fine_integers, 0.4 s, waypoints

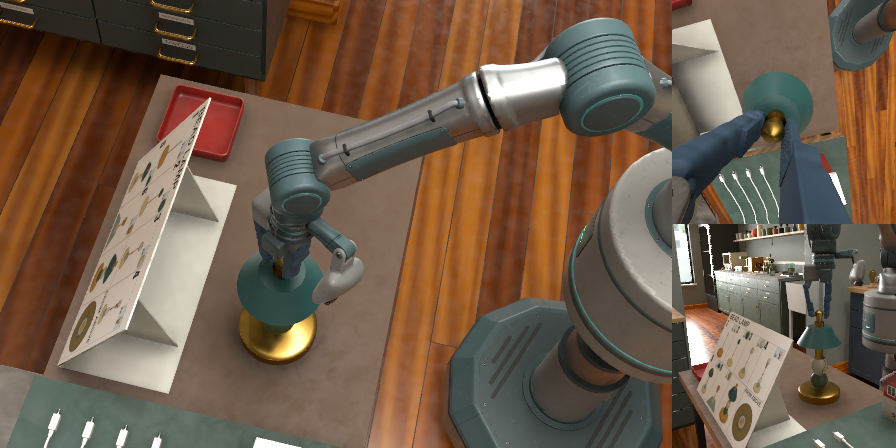R 502 481 1034, 0 0 -100, -99 11 0, 26. Base. Camera 187 976 2241, 22 -43 -88, -81 -58 8
50153,48082,103369,-20889,23430,68,2568,0,0,0

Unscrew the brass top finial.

50463,46885,103320,-29458,11229,125,2076,-2,-6,1
